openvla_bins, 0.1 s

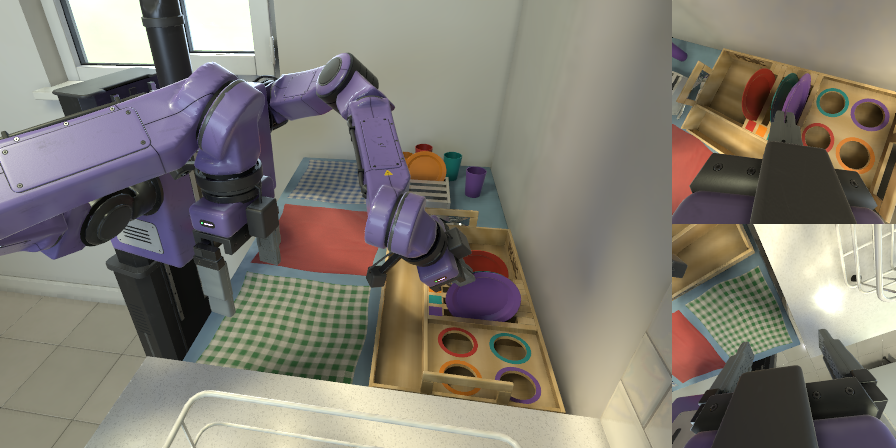R -110 67 529, 2 84 54, -40 50 -77, 94. L 204 82 683, 62 42 67, 10 80 -59, 3. Base. Camera 1405, -2 -84 -54

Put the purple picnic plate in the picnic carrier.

128 128 128 128 128 128 255 128 131 130 128 128 128 0 128 128 128
